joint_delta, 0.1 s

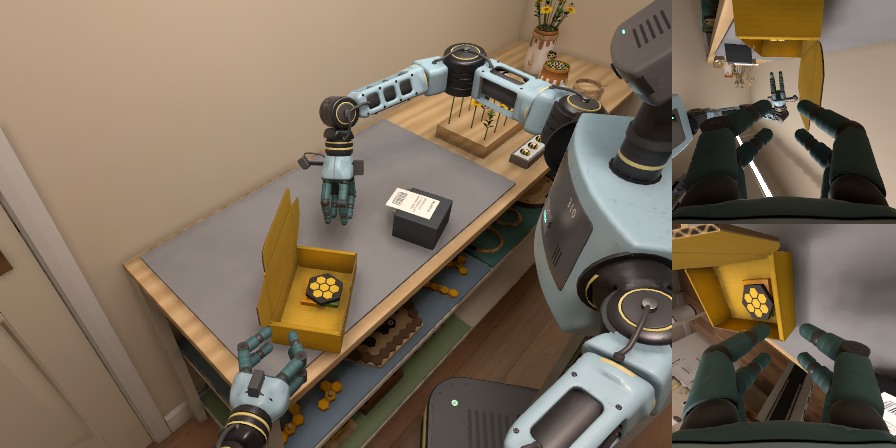R joints 94 48 -99 88 -62 71 -51, 509 -148 145, -8 45 -89, -9 -89 -44, 30, tips 19 -22 131, 19 24 131, -19 24 131, -19 -24 131. L joints 71 53 -86 59 -12 82 -14, 543 218 185, -1 -99 -17, 100 -1 -1, 26, tips 19 21 131, 19 -20 131, -19 -21 131, -19 21 131. Torso joints 678. Base. Camera 381 614 846, 13 -72 -69, -98 -18 0

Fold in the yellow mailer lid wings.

R470503524391609568505496t500502500i500497500m500498500r500502500 L514436504405495530507501t500500500i500500500m500500500r500500500 B500500500
